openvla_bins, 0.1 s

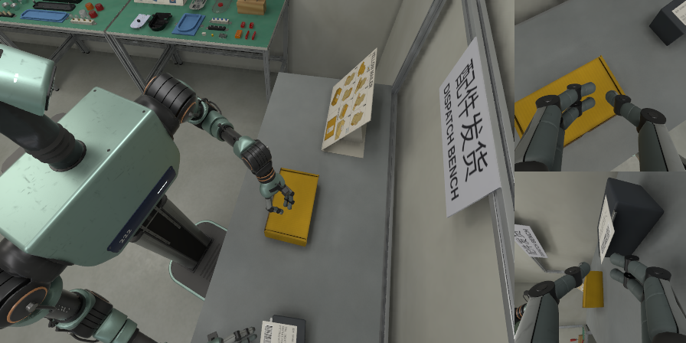R -22 524 848, 93 -30 24, 3 67 74, 26, tips 0 -22 146, 12 21 147, -12 21 146. L 92 125 908, 41 72 56, -74 62 -26, 13, tips 0 16 146, 12 -14 146, -12 -14 147. Base. Camera 1076, -9 -47 -88

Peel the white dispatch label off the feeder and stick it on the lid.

136 129 128 139 130 127 53 128 128 128 128 128 128 128 128 128 128 128 128 128 128 128 27 128 128 128 128 128 128 128 128 128 128 128 128
